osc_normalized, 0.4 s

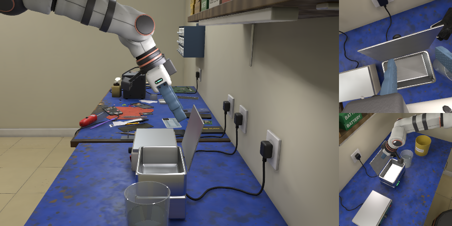R 527 -536 258, 36 -35 -86, -70 -71 0, 75. Camera -46 -1032 446, 71 65 -26, 68 -74 1

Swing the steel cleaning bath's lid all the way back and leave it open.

[-0.209, 0.210, 0.211, 0.000, 0.000, 0.000, -1.00]
